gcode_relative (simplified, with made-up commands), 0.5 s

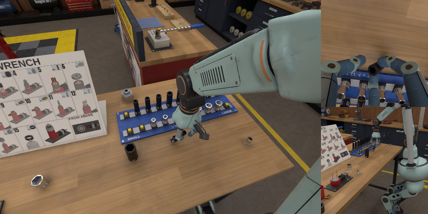R 316 7 61, 1 0 -100, 36 93 0, 22, tips 0 -26 147, 15 6 146, -14 6 146. Base. Camera 52 185 565, 62 -21 -75, -32 -95 0

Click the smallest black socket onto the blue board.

G91 G1 X0.4 Y1.0 Z2.1 A-15.7 B7.3 C-1.0 S7.3
